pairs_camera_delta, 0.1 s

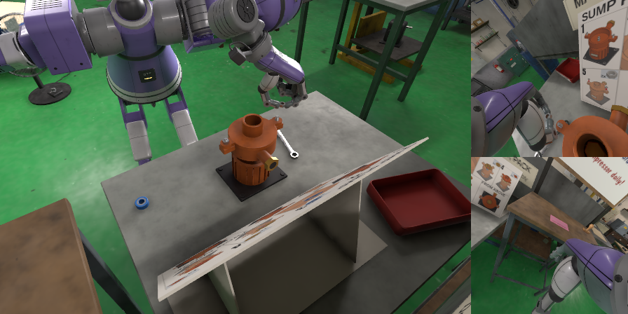R -563 -14 495, 2 70 71, 36 66 -66, 96, tips 15 -12 123, 21 106 124, 4 106 125, -13 107 122. L 103 -109 641, 2 70 71, -100 5 -3, 2, tips 18 -34 106, 18 -58 108, 6 -44 66, -10 -42 59. Base. Camera 550, -2 -70 -71

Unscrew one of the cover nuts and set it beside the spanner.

R: position x=+0 y=+0 z=+0 | L: position x=+22 y=-4 z=+15 rotation rx=+0.3 ry=+10.9 rz=+11.0 grip=-2 thumb thumb_x=+0 thumb_y=-2 thumb_z=-1 index index_x=+1 index_y=+3 index_z=-2 middle middle_x=+0 middle_y=+0 middle_z=+0 ring ring_x=+0 ring_y=+0 ring_z=+0 | base forward=+0 left=+0 turn_left=+0.0
